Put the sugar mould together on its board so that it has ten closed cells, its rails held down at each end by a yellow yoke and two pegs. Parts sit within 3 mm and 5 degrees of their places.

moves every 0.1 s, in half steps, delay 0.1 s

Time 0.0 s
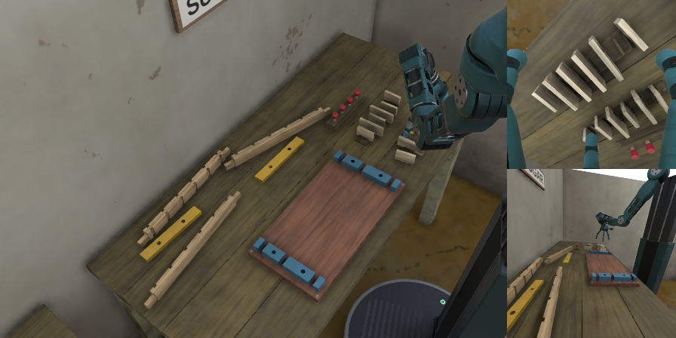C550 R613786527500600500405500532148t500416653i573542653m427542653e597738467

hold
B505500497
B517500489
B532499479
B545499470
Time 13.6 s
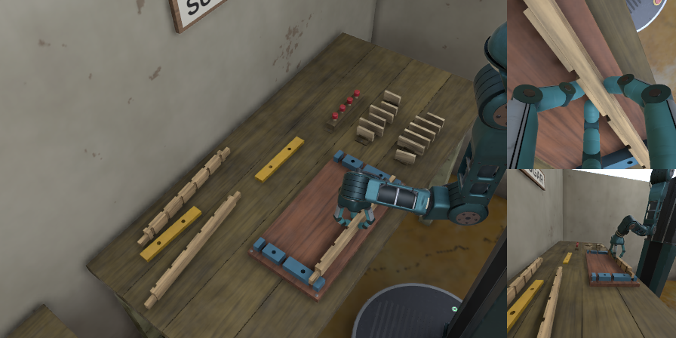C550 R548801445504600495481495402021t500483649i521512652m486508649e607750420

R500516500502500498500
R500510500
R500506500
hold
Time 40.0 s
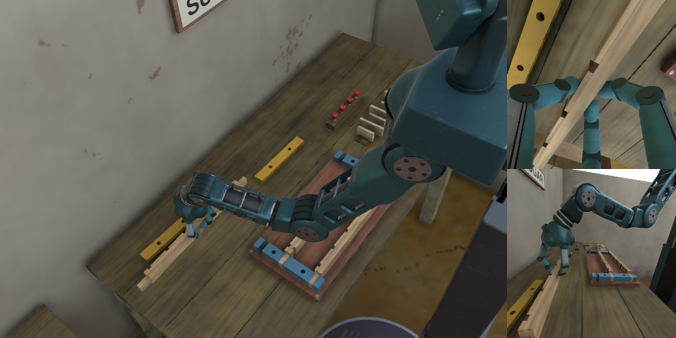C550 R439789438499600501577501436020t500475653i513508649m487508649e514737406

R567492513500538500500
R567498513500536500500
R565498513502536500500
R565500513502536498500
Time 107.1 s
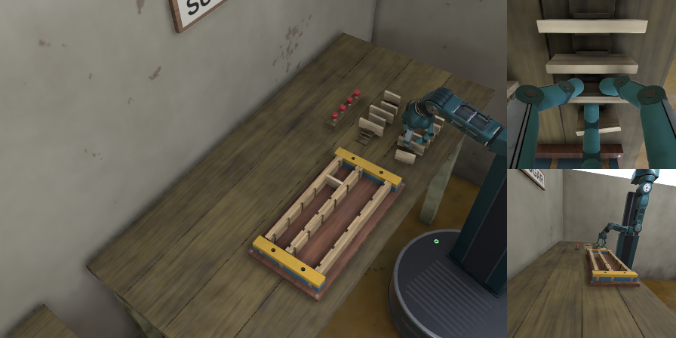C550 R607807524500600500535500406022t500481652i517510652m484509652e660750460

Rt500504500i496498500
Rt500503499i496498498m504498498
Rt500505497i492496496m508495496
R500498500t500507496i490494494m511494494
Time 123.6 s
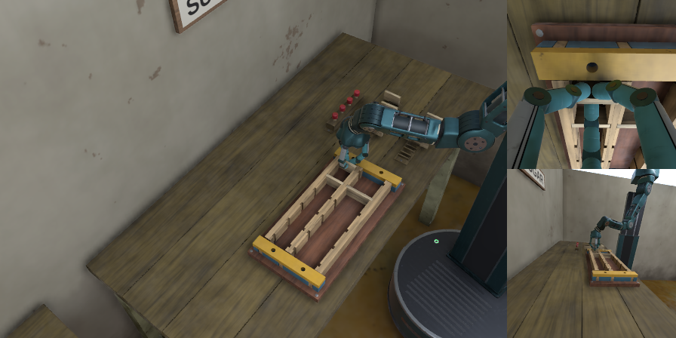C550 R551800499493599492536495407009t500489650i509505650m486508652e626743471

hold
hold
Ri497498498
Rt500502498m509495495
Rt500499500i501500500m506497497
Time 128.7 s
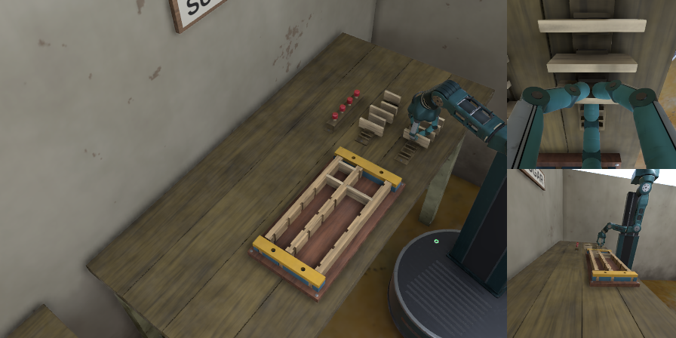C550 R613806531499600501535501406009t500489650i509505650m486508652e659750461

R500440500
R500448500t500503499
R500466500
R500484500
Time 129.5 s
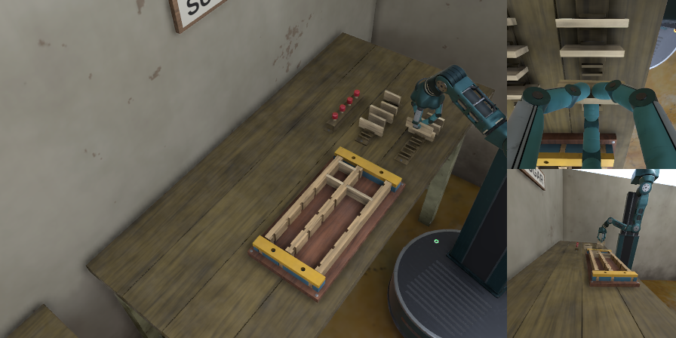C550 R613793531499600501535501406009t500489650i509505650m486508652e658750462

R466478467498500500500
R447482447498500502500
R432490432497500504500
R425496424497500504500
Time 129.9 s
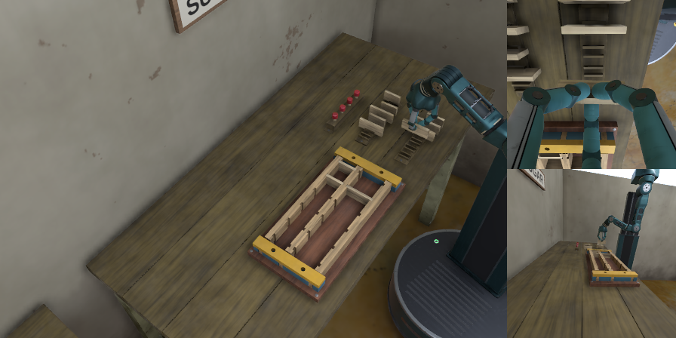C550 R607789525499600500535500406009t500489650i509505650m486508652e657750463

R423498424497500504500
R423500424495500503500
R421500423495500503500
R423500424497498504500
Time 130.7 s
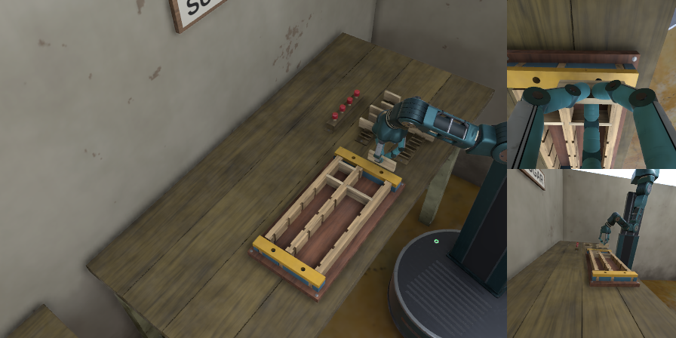C550 R574789492495600497535499406009t500489650i509505650m486508652e646749465

R474514475498500502500
R486514487498500502500
R495508495
hold
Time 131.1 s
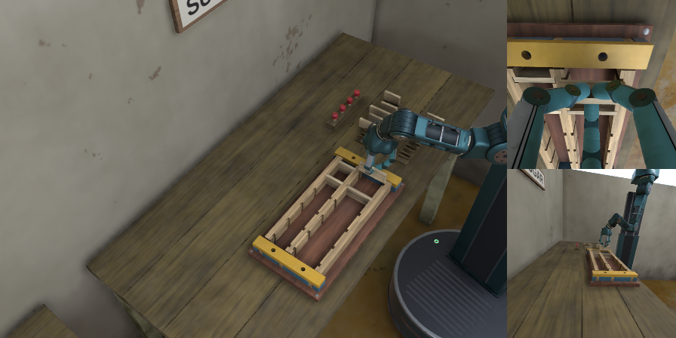C550 R568792486494600496535498406009t500489650i509505650m486508652e642748464

hold
R500500500
hold
R500504500
R502506500
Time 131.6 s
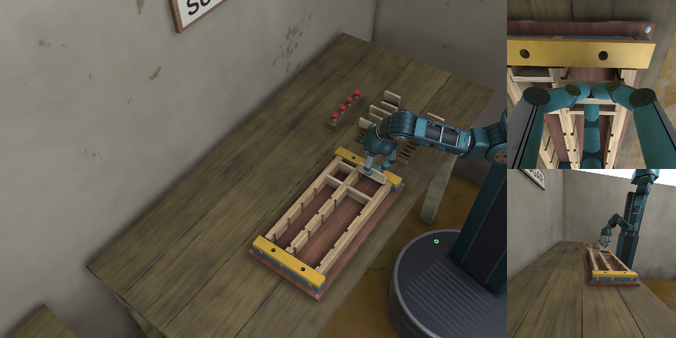C550 R568793485494600495535498406009t500489650i509505650m486508652e642748464

R502508500
R500508500
R500510500
R500512500
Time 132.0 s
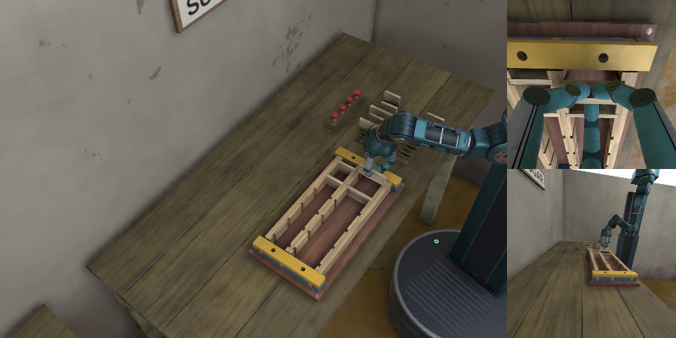C550 R568794485494600495535498406009t500489650i509505650m486508652e642748464

hold
R500502500
hold
hold
R500514500
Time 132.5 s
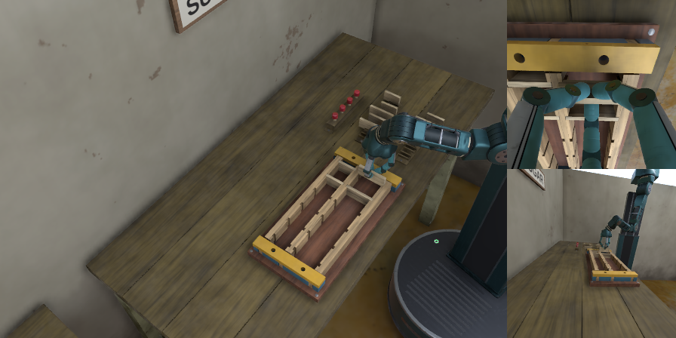C550 R568796485494600495535498406009t500489650i509505650m486508652e643748464

R500528500
R500528500
R500520500
R500510500
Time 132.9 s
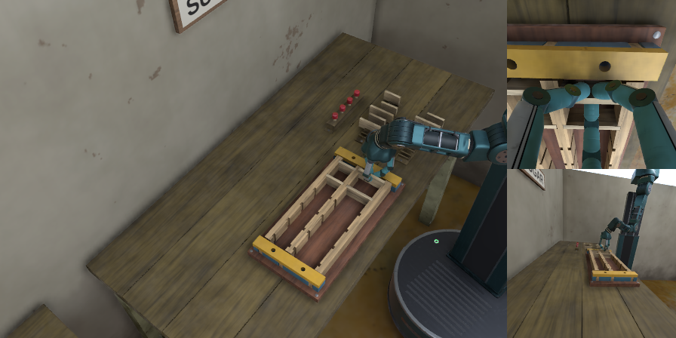C550 R568801485494600495535498406009t500489650i509505650m486508652e643748464

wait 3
Rt500500499i498499498m507496496
Rt500493501i505503501m500500499
Rt500489502i510506502m495503500
Rt500489503i511506503m495503501
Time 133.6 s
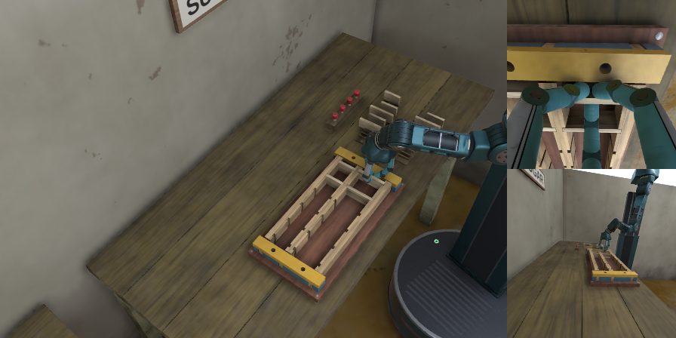C550 R568801485494600495535498406011t500487650i510506650m485508652e643748464

Rt500494502i509505502m495503501
R500498500m498501501
R500496500i502501500
R500490500i499500500
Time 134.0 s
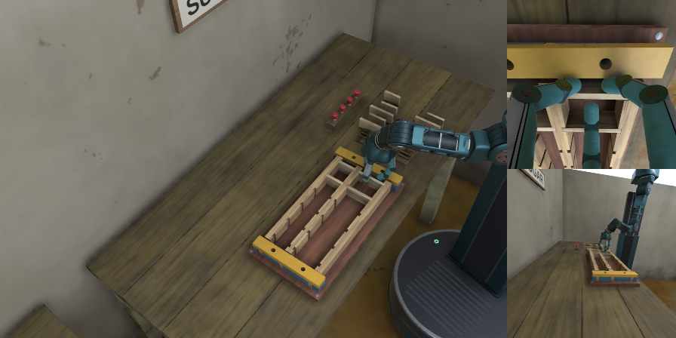C550 R568801485494600495535498406030t500477653i520512653m480511652e643748464

R501482504
R503476515
R508474544
R512476574502500498500
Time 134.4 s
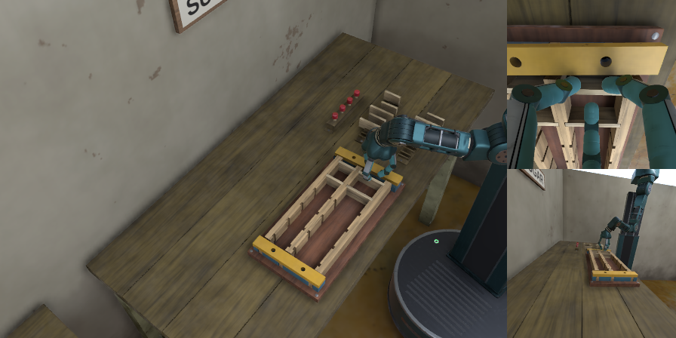C550 R568798487493600495535498407030t500477653i520511653m480511653e643748464

R516484595503500496500
R519494603503500496500
R520500606503500496500
R518500605503500496500
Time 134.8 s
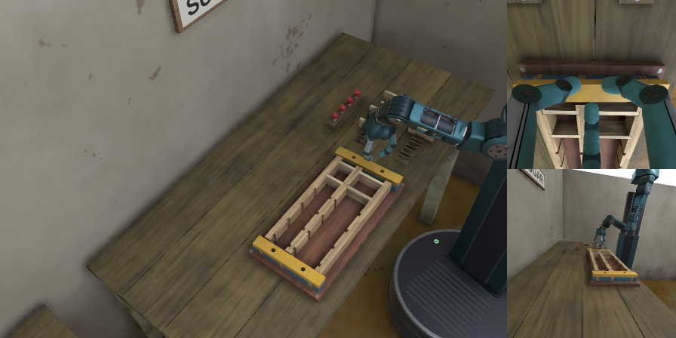C550 R571794505495600496535498406030t500477653i520511653m480511653e641748468

R518500607505500497500
R518500607505500497500
R519506603
R518510597503502496500
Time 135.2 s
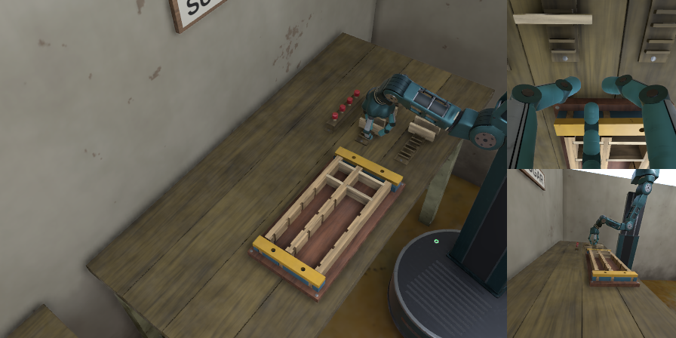C550 R575795528498600498535499406030t500477653i520511653m480511653e637746476

R515518580
R509524559504500499500
R506524532
R503518515
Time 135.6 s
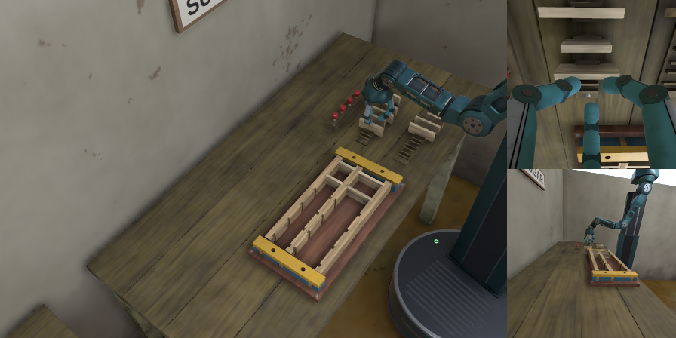C550 R578798546500600499535499406029t500477653i520511653m480511653e633743485

R501510504
R500504500
hold
hold
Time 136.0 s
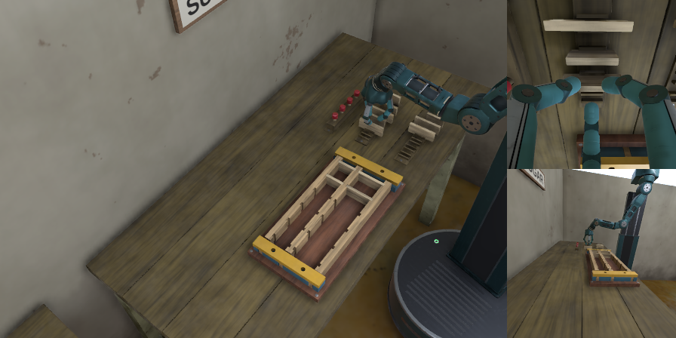C550 R579801548500600500535500406029t500477653i520511653m480511653e633742486

R500506500
R500512500
R500520498
R500524498
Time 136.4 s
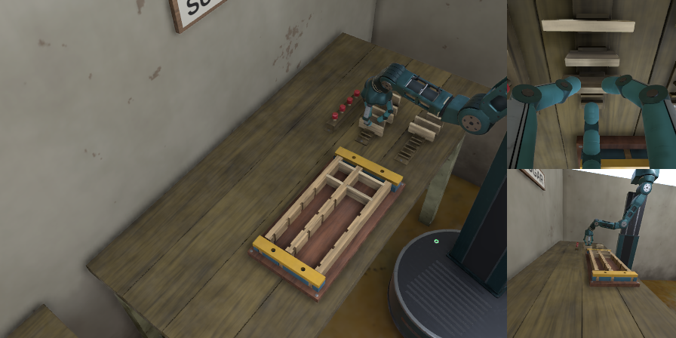C550 R579802548500600500535500406029t500477653i520511653m480511653e633742486

R500522498
R500514500
R500506500
hold
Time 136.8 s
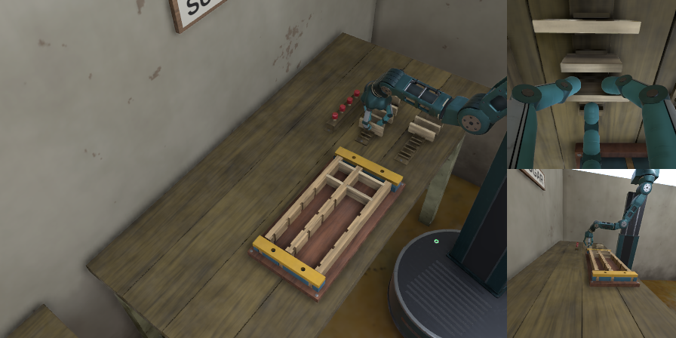C550 R579807548500600500535500406029t500477653i520511653m480511653e633742486

hold
Rt500507500i495497500m505497500
hold
Rt500507500i495497500m505497500
Rt500503499i497499499m503498499
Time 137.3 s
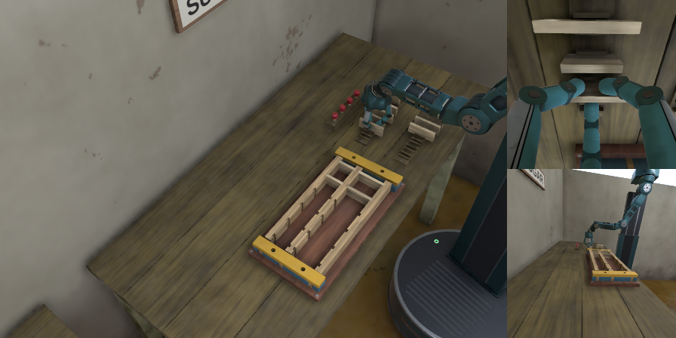C550 R579807548500600500535500406020t500483653i516509653m484509653e633742486

Rt500506497i493496497m507496497
Rt500503499i498499499m502499499
Rt500505498i495497498m506497497
Rt500507497i492496496m510494495
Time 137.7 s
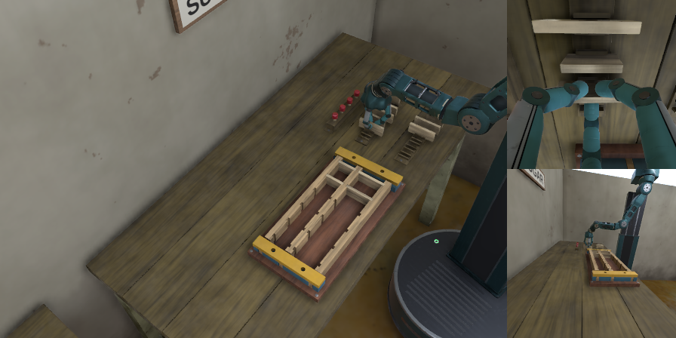C550 R579807548500600500535500406014t500486652i513507652m486508652e633742486

R500494500t500507497i491495496m512493494
R500480500i493497497
R500462500t500504498i496498498m509495495
R500444500t500502499i498499499m508495496
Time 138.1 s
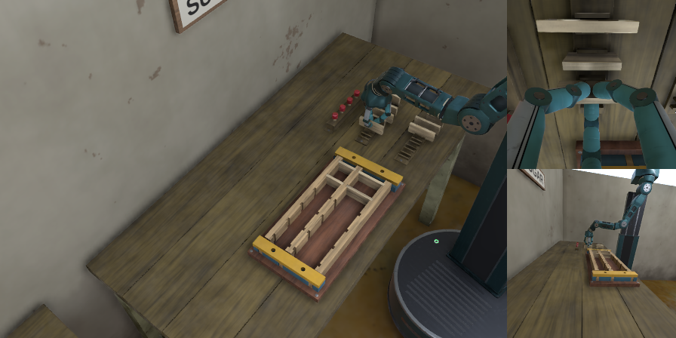C550 R579804548499600500535501406009t500489651i510506651m486508652e633742486

R500442500t500501499i499500499m507496496
R500456500t500501500i499501500m506496497
R500476498i499501500
Rt500502499i498500499m508495496
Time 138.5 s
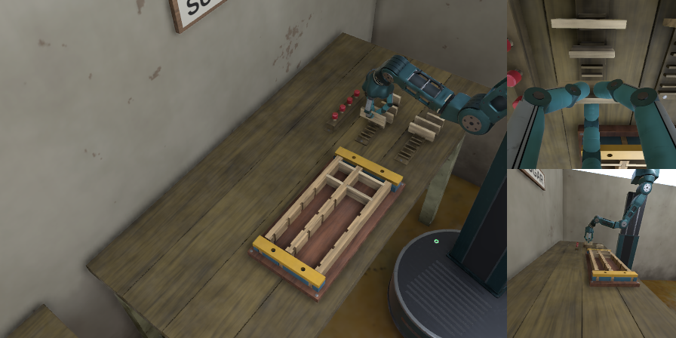C550 R579794548499600500535501406011t500488651i510506651m486508652e633742486

R500498500i497500499m507495497
Rt500501499i498501499m506496497
Ri499502500m506496497
R499494496i498501500m507495497
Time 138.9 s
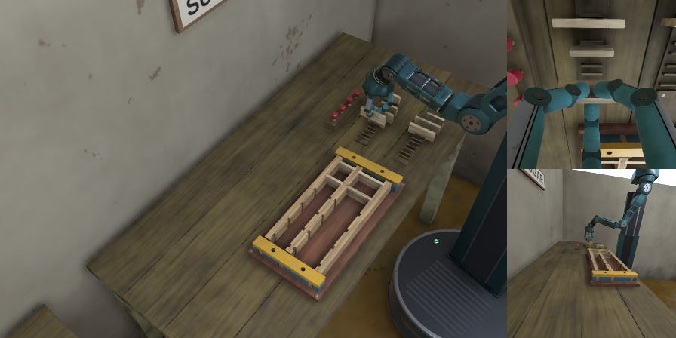C550 R579793548500600500535500406011t500488651i510506651m486508652e633742486

R496484491t499502499i497501499m509494495
R487480471i496501499m510494495
R475480442i497501499m508495496
R465486418i497501499m508495496
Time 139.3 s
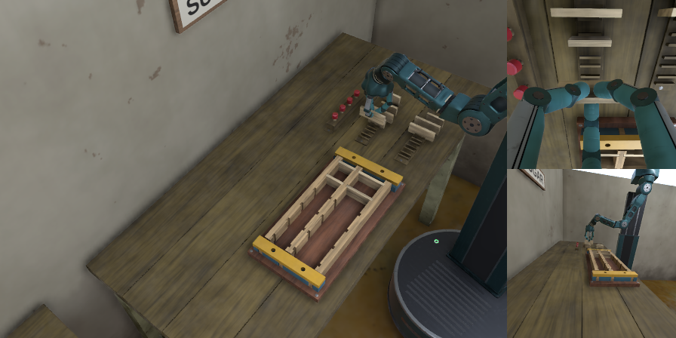C550 R577790543499600500535500406010t500488651i510506651m486508652e633743485

R459492406i498502500m508495496
R458498402498500502500i498502500m508495496
R456500400t499502500i498502500m508495496
R456500400i497502499m508495496
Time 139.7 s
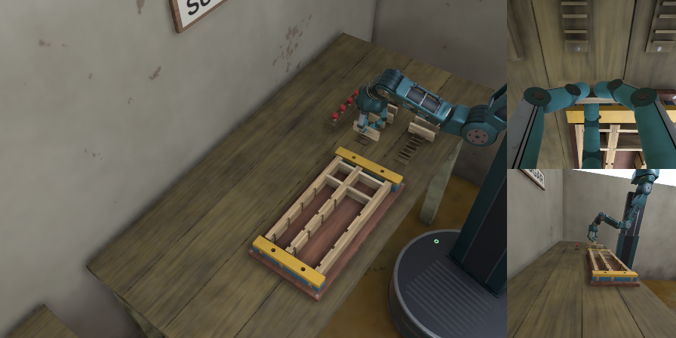C550 R568788523499600500535500406011t500488651i511506651m486508652e632744477

R458500402498502500500i497502499m508495496
R458500402498502502500t499501500i498502500m507495497
R456500402t500500499i500502500m505497497
R456500400498500502500t500499500i501502501m504497498
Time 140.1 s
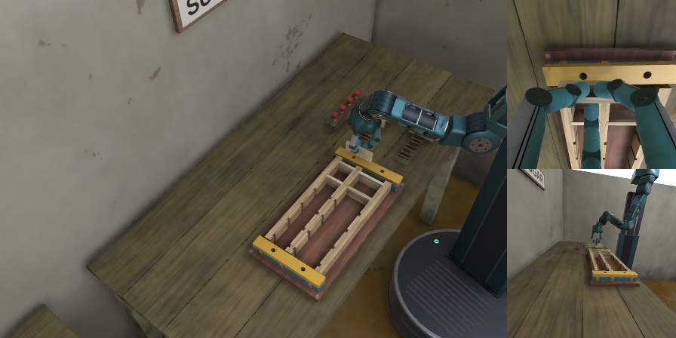C550 R559789502498600499534500406011t500488652i511506651m486508653e629744470

R456500400i501502500m503498498
R456500402i499501500m505497498
R456500402498500502500t500502499i497500499m507495496
R456498400i496500499m508495496
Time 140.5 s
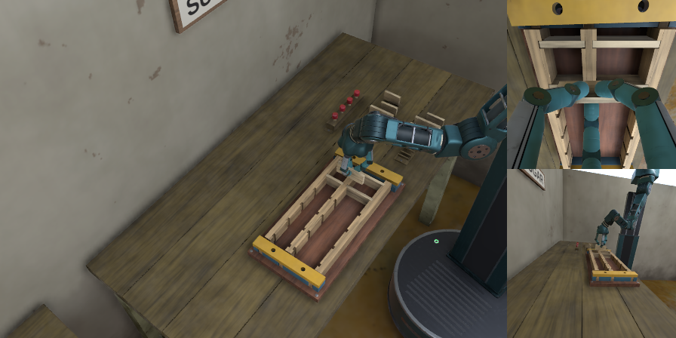C550 R550789480498600499534500406012t500487652i512507651m486508652e623742464

R456498400i497500499
R458502404498500502500i497500499m507496497
R459504406i497501499
R465508418i497501499
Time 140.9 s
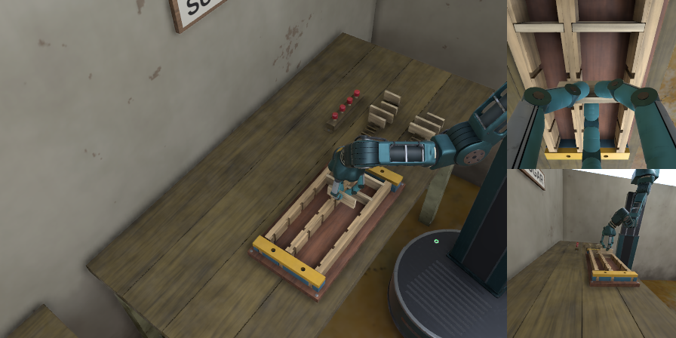C550 R541789459497600498534499406011t500488652i511506651m486508652e615738456

R472510435i497501499
R482514458i497501499
R489514475498500502500i497501499
R494510489i498501499
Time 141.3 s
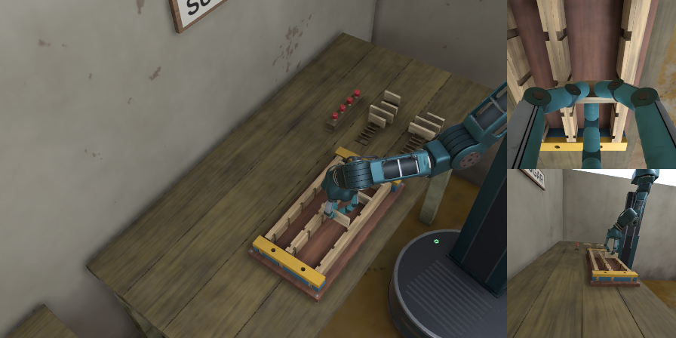C550 R535792447497600498534499406011t500488652i511506651m486508652e607732449

R499504496i498502499
Ri498502500
Ri497501499m508495496
Ri496501499m509494495
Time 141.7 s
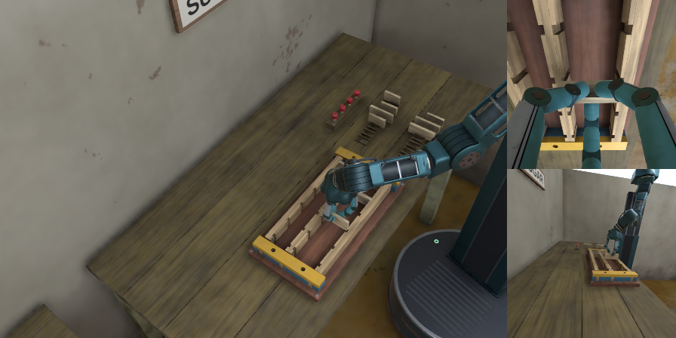C550 R535792446496600497534498406012t500488652i512507651m486508652e607731448

Ri496501499m508495496
R502504500498502500500i496501499
R502506500i496501499
R502508500i497501499
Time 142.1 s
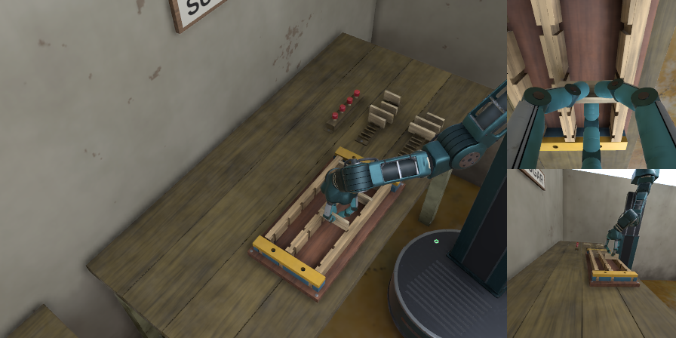C550 R535793446496600496533498406011t500488652i511507651m486508652e607731448

R500510500i497501499
R500512500i497501499m507495496
R500510500i497501499
Ri497501499
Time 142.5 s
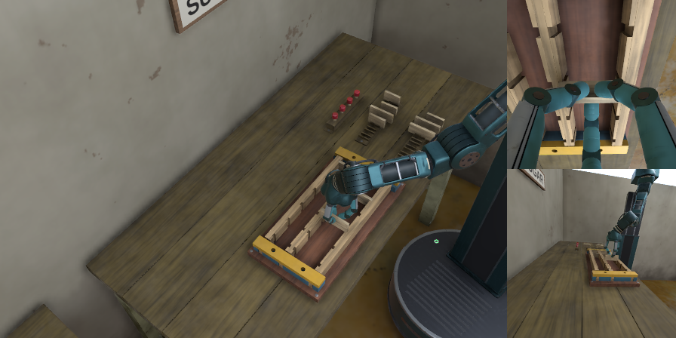C550 R535795446496600496533497406011t500488652i511507651m486508652e607731448

Ri497501499
Ri497501499
Ri497501499
R500506500500500498500i497501499m508495496
R500520500501500496500i497501499
R500528500i497501499
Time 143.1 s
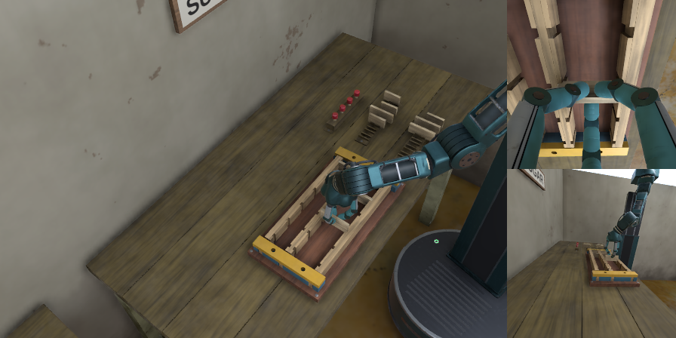C550 R535796446497600496533497406011t500488652i511507651m486508652e606731448

R500528500i497501499
R500522500i497501499
R500516500i497502499
R502510500i497502499
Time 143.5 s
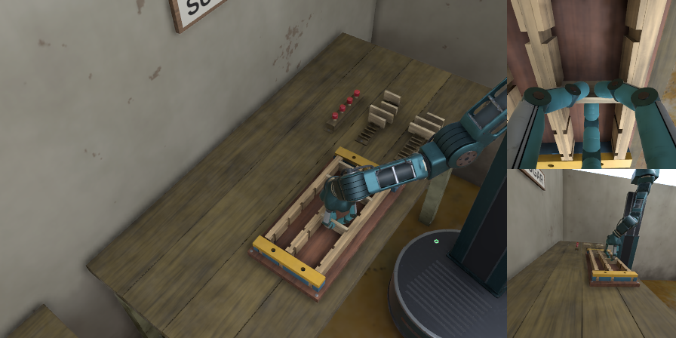C550 R535802446498600496533497406011t500488652i511506651m486508652e604729448

Ri497502499
R500502500i496501499
Rt499502499i496501499m509494495
Rt499502499i496501499
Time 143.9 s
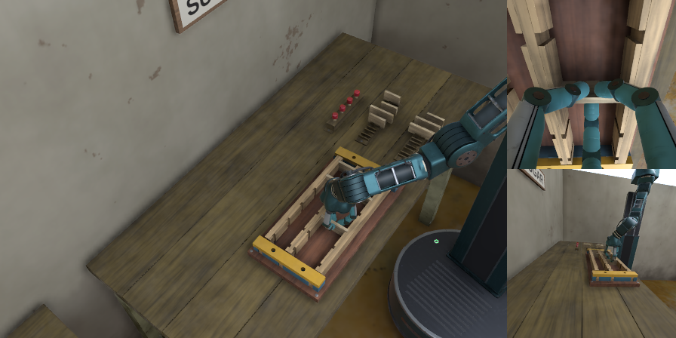C550 R535803446498600496533497406011t500488652i511507651m486508652e604729448

R500498500t500501500i498501500m504497498
Rt500499500i500500499m500500501
Ri501501500m499501500
Rt500498500i502501500m499501500
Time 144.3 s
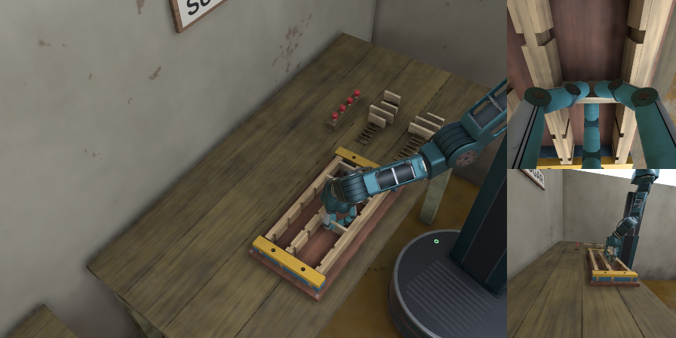C550 R535803446498600496533497406012t500488652i511507651m485508653e604729448

Rt500497500i503501500m499501499
Rt500497500i503502500m498501499
Rt500493501i506503501m496503500
Rm497502500
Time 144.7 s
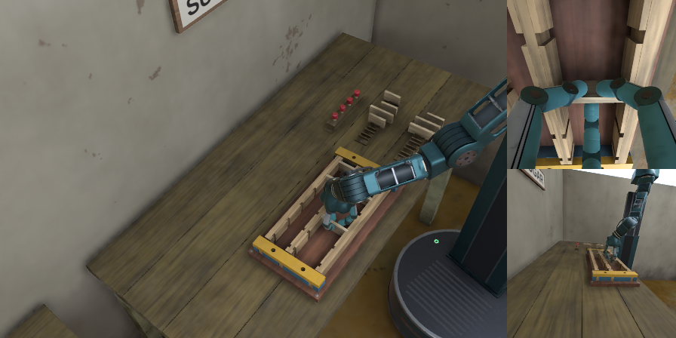C550 R535803446498600496533497406017t500485652i514508651m484509652e604729448

Rt500495500
Ri502501501
R500496500
R500492500t500499500
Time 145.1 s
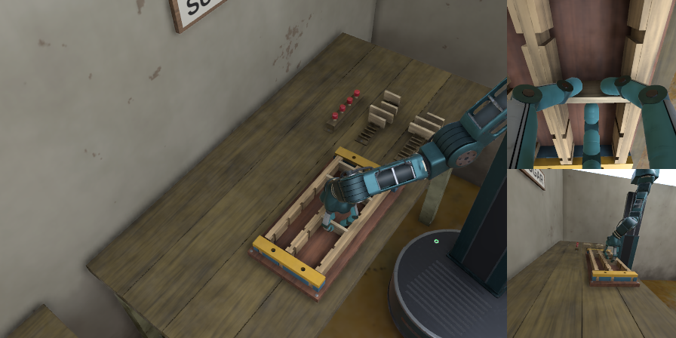C550 R535803446498600496533497406027t500478652i518511652m481511652e604729448

R502486502
R503478505
R510472520
R521466547
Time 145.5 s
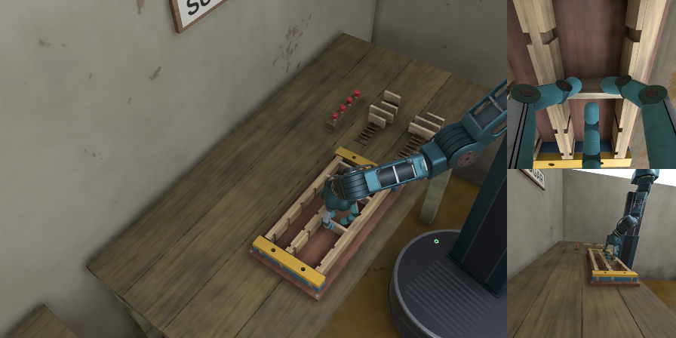C550 R535800446498600496533497406028t500478652i519511653m481511652e605730448

R534472574
R542486590500500498500
R546496599
R546498599
